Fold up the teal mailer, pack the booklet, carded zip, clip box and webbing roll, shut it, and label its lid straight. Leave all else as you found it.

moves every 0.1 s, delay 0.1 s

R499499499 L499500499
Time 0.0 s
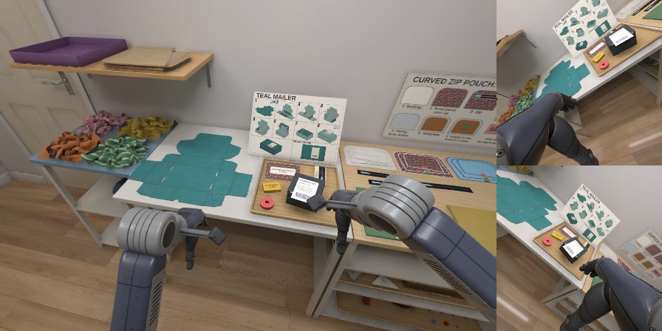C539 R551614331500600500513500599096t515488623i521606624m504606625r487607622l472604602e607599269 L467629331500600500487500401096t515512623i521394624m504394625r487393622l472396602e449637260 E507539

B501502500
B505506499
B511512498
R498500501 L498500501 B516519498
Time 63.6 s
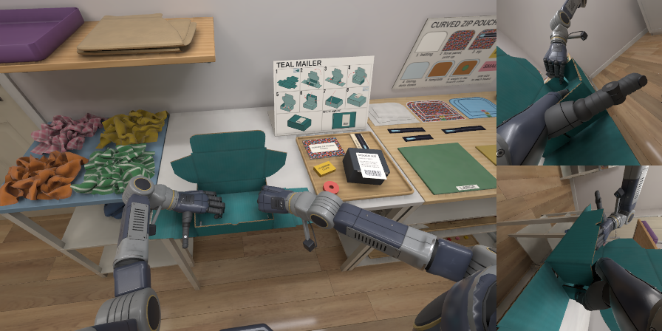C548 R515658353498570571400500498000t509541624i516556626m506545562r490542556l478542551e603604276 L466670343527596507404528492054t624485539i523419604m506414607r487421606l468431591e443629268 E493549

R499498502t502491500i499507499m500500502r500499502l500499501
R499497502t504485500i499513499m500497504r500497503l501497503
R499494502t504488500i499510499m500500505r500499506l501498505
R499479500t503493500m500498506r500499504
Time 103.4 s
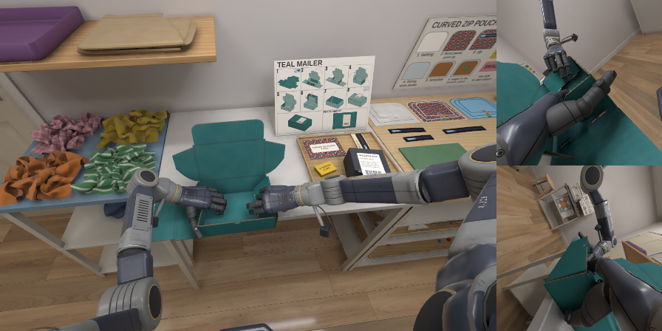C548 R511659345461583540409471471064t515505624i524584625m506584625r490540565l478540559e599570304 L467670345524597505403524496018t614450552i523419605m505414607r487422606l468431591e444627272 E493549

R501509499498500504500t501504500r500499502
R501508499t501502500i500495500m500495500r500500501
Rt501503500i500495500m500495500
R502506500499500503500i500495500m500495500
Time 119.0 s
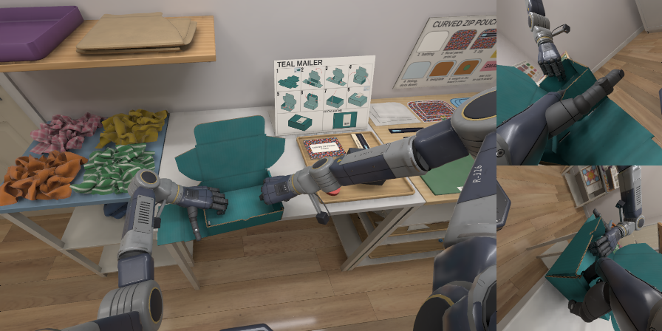C549 R519659353496588547402507479014t515524624i524553626m507553625r490541567l479540559e589552311 L468670345523597506403524494027t620459548i523419604m505415606r487423605l468431591e444627270 E493549

R506500502499499503500t503529489i497486492m499488493r500500497l500500497
R506499502499499503500m499490494r500500497
R506500502499499503500t502530488i494485493m498488494r500500497l501501498
Ri492487495r500500497l501501498
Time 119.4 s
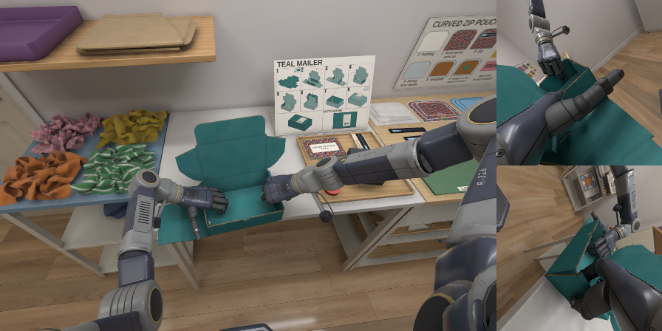C549 R520658353492588546403503477004t516530623i527549624m508549623r490543564l479540556e591553310 L468670345523597506403524494028t620459548i523418604m505414606r487422605l468431591e444627270 E493549

R505500501500501502500r500500497l501501498
Rt502529488i492486493r500500498l500500498
R504501502r500500498l500500498
hold
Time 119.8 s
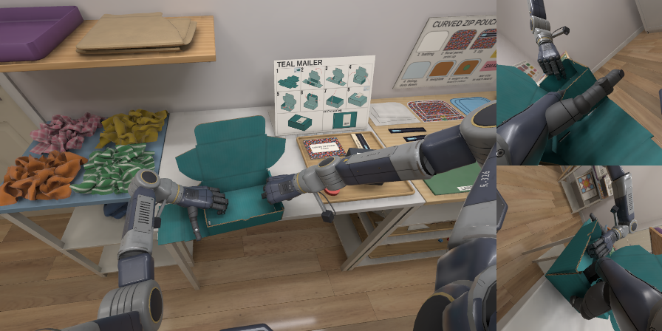C549 R520658353489589545403500476003t516531624i527549625m505549624r490545562l479541554e592554309 L468670345523597506403524494028t620459548i523418604m505414606r487422605l468431591e444627270 E493549

Ri492485492r500500498l500500498
hold
R504502502
R504504503t504528489i493484492m500488493r500499498l500501499
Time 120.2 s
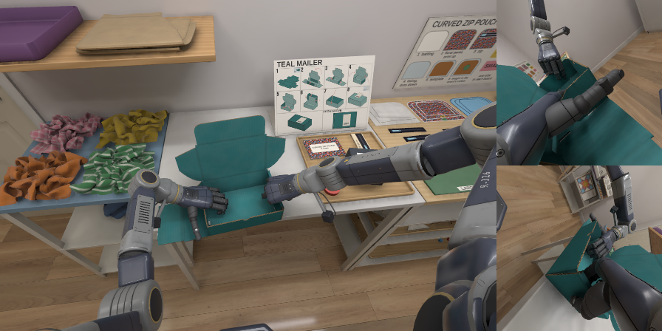C549 R520658353489589545403500476003t515531623i525549625m505550624r490545559l479541552e592555309 L468670345523597506403524494028t620459548i523418604m505414606r487422605l468431591e444627270 E493549

R504507503
R504510503
R504513503
R504515502t503528489i494487494r500499498
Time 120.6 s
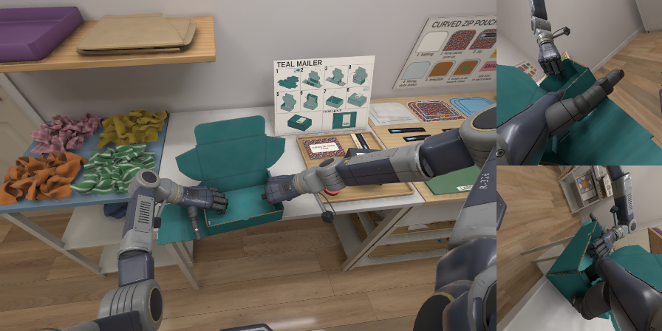C548 R520659354488588546403499476003t515531623i525549625m506549624r490544558l478541551e593556310 L468670346523597506403524493028t620459548i523418604m505414606r487422605l468431591e444627271 E493549

R504515502 Lt500498500
hold
hold
R505517503t504527490i494489495m499490495
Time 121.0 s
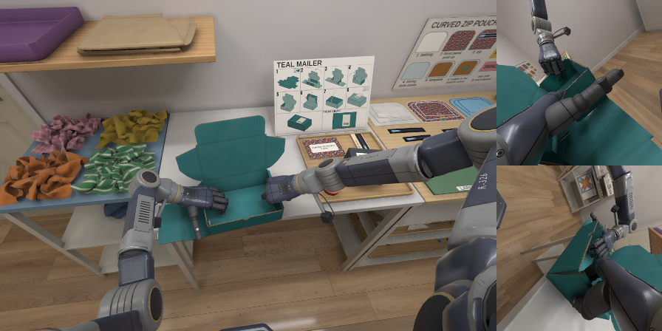C548 R520659354489588546403500477003t514530623i526548625m506549623r489544556l478541551e592556310 L468670346523597506403524493027t620458548i523418604m505414606r486422605l468431591e444627272 E493549

R505520503t503523492i494491496m499492496
R505522502t503520494i495493497m499493497
R505523502t502518495m499495498
R506523502t502517495i497494497
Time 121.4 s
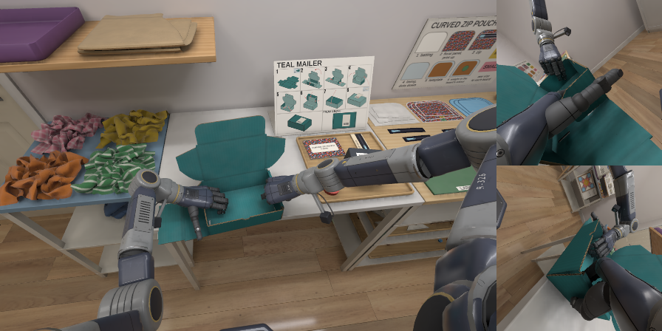C548 R519659355489588546403501477004t514529624i524548625m505548623r489544555l478541550e592557311 L468670347523597506403524493026t619457548i523418604m505414606r486422605l468431591e444627272 E493549

Rt502517496i498495498m500497499l500500501
R507517502t502516496
R507512502
R506507502t502515496
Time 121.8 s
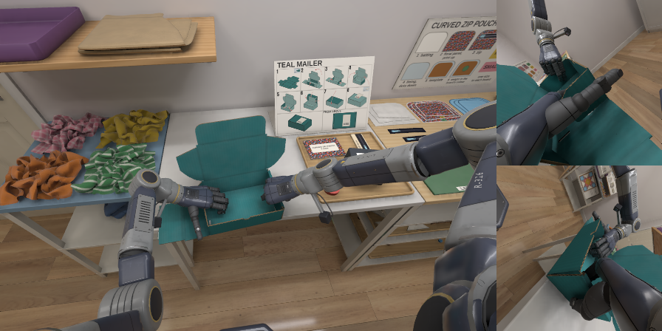C548 R519660354491588546403502477005t514528624i523548625m506548623r489543554l477541551e591556311 L468670346523597506403524493026t619457548i523418604m505414606r487422606l468431591e444627272 E493549

R506504502i498495498m499497499
R506503502
Rt502513497
R505504502
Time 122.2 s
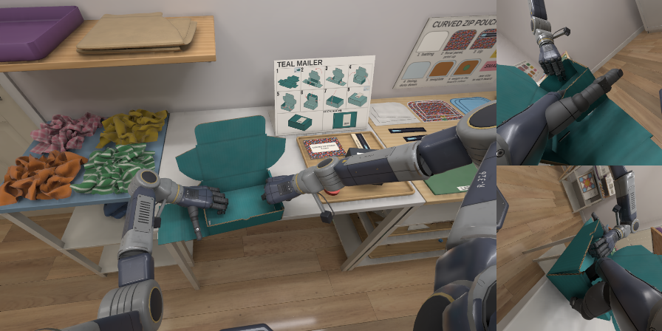C548 R520659353490588546403501476005t514529624i523549625m506549624r489544555l477541551e592555310 L468670346523597506403524494026t619457548i523418604m505414606r487422605l468431591e444627271 E493549

hold
hold
R504503502499500501500
R502503502499500502500
R501502502499500503500
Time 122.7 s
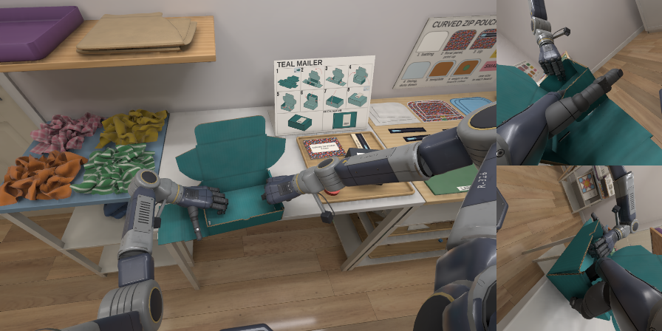C548 R520659353489588545403501476005t515529624i523549625m506549624r489544555l477541551e592555310 L468670345523597506403524494026t619457548i523418604m505414606r487422605l468431591e444627271 E493549

R500502501
R500507501499500502500
R500512501t500513496i499495498
R501516501
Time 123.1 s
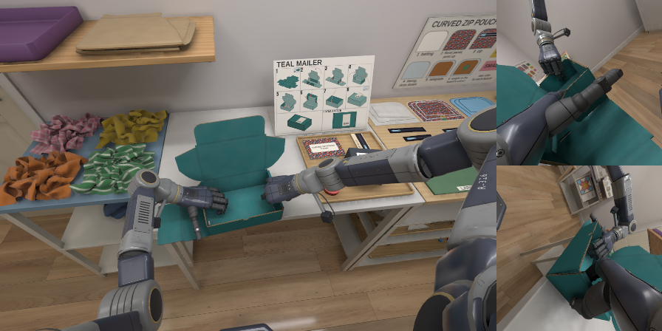C548 R519659354487588545403498475005t515528625i523548625m506548624r489544555l477541551e592557309 L468670345523597506403524493026t619457548i523418604m505414606r487423605l468431591e444627271 E493549

R502520501t501515496
R502521501
Rm500499499
Rt502516496
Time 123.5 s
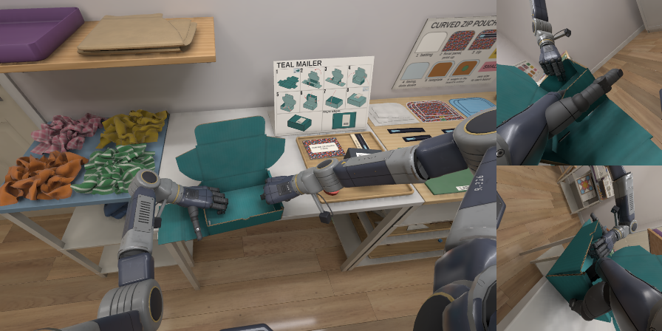C548 R518660355487588546403499476005t514526624i522546624m506546623r489543553l477541551e592558311 L468670346523597506403523493026t619457548i523418604m505414606r487422605l468431591e444627272 E493549

hold
hold
R504521501498499503500
R505524501498499504500
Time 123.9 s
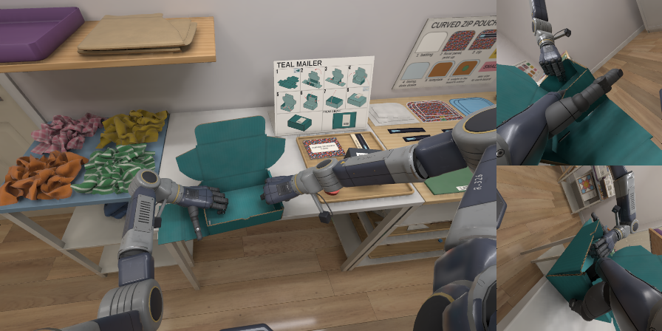C548 R518660355488588546403499475005t514526624i522546624m506546622r489543552l477541551e592558311 L468670346523597506403523493026t619457548i523418604m505414606r487422605l468431591e444627272 E493549

R505527501498499504500
R506529501497499504500
hold
hold
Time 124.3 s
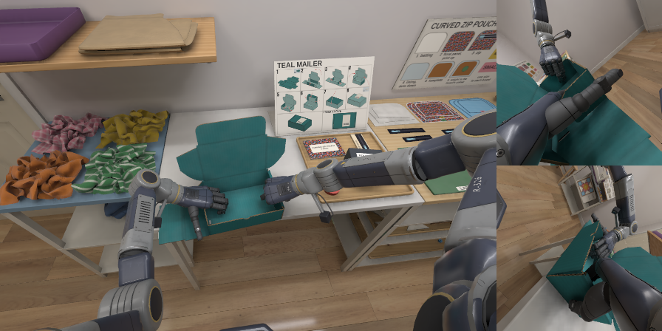C548 R518661355486588546404498474006t514524625i522545623m506546622r488542551l477541551e593559311 L468670347523597506403523493026t619457548i523418604m505414607r487422606l468431591e444627273 E493549

hold
R508532501497499505500
R508535501497499506500
R501503504499500500500 L501502504499500500500
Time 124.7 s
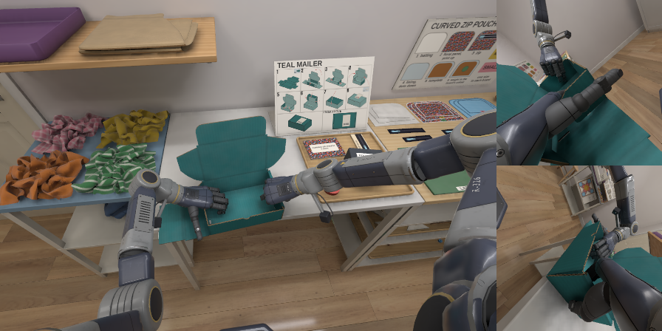C548 R518661355485587546404498473007t514522625i522544623m506546622r488542550l477541551e593560312 L468670347523597506403523493026t619457548i523418604m505414607r487422606l468431591e444627273 E493549

R502502504 L502502504
Ri499496498m500498499
Ri499497499m500499500 L501502498500500501500m500499501
hold
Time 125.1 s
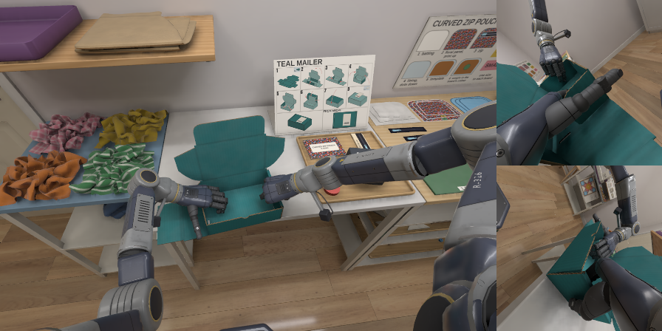C549 R518660354487588546404500473005t516526624i523546624m506546623r489543554l477541551e591556310 L468670346524597506403524493024t619457548i523420604m505416606r487423606l468431591e444627271 E493549

Rt500511498i499498499r500500501
R502505499t500503499i500499499m500500499 Lm500499501
R502504499t500499500i500501500m500501500r500499500
R503503500t500498500i500503500m500503500r501500500
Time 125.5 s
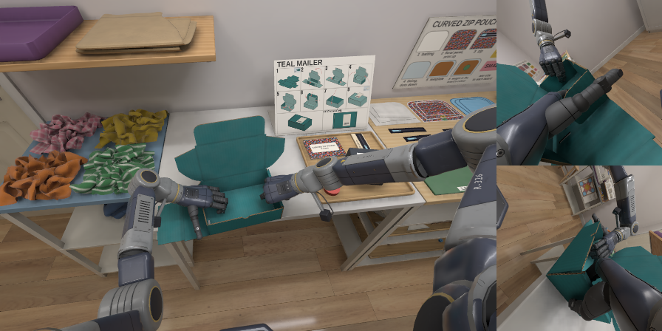C549 R518660354486588546404499473007t516525625i522547624m506547623r489543554l477541551e592557310 L468670346523597506403524493024t619457548i523419604m505416607r487422606l468431591e444627271 E493549

R504497500t500497500i501505501m500504500r501500500
R506477500t500497499i501506500m500506500r500500501
R503459500t500491499i501518500m500516501r500497503l500500503
R495458499497501500500t500485500i501532500m500529502r500498506l501498505
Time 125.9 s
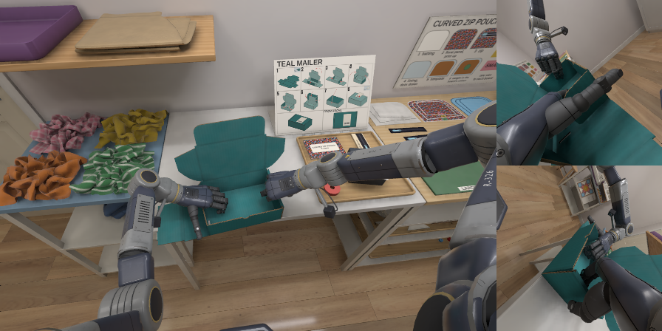C549 R519653354486588546404498473017t516521624i523553625m506553623r490543554l477541551e592553308 L468670345523597506403524493024t619457548i523419604m505416607r487422606l468431591e444627270 E493549

R483467498493502499500t500484500i500529500m500529501r500498508l501499503
R470479498488504497500t500491500i500517500m500519501r500499506l501499505e462472514
R463492498484505496500t500499500m500507500l501499503e456485518
R468508501483503497500t499504500r500500502l501499503e460507520
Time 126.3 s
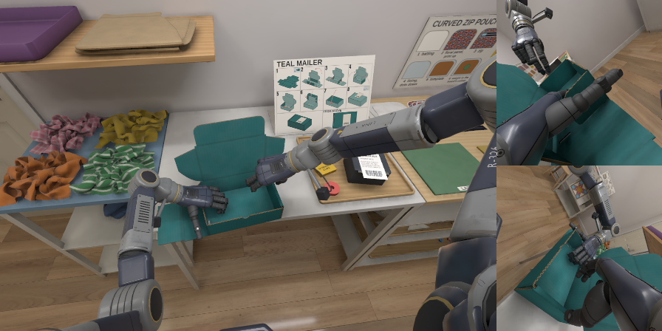C549 R510641354490594533403497478063t515506624i524584625m506584625r490540563l478540557e583537310 L468670345523597506403524493024t619457548i523419604m505416607r487422606l468431591e444627270 E493549

R479521503484501498500r500500502e471524518 L500498498
R490528502489501498500t500502500r500500502e487533513 L499482497502499501500
R497530500495501499500r500500502l500500501e500537508 L498466496505498503500t501503499
R500530499e505537504 L496462493508496505500t503513497
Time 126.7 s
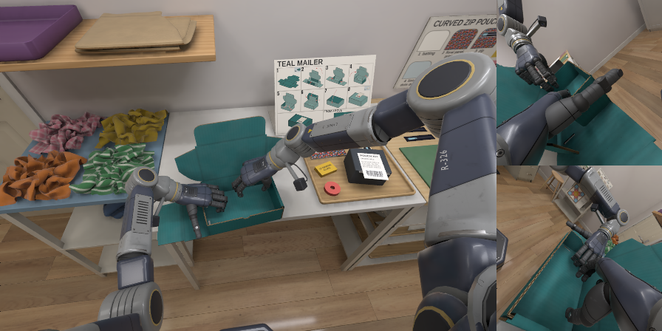C549 R503651354494599514402497480060t515509624i524584625m506584625r490540565l479539559e571545317 L468664345522597509403523492025t619457548i523419605m505415608r487422606l468431591e444628268 E493549

R500529498e507537501 L494465490511494506500t503518495
R500525499e504532501 L493467489513493507500t503517495
R500522500500500500500e500526500 L493469490514493507500t501512496
R500520499e500523499 L493469491513493507500t501507498
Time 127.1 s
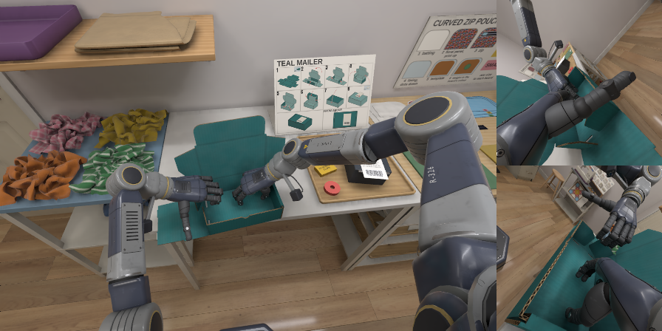C549 R502662354493599513402496481060t515509624i524584625m506584625r490540566l478539560e573559318 L464648342511595528402515486043t623475543i523419605m505415608r487422606l468431591e445631261 E493549

R501523498e501526498 L492469492513493507500
R502524499 L492471493513493507500t500502499
Rt502504501 L494475496511494506500
Ri500501501 L497486500506497503500
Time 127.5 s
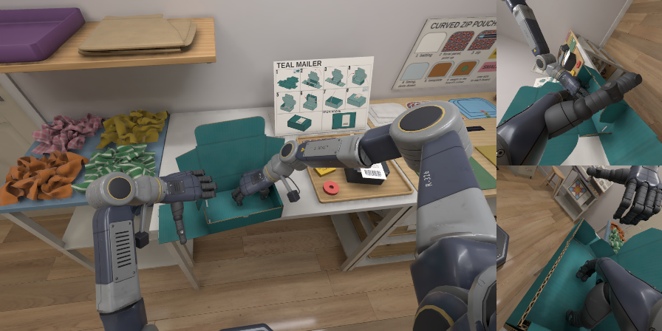C548 R502663356495599514402498482062t513507623i523584624m506584625r490540566l478539560e573563321 L460634340497588548403508478048t623480542i523419605m505415608r487422606l468431591e445634255 E493549

Rt503505501 L499497503t500501500
Rt503506502
Rt504506502
Rt504507502i501501501
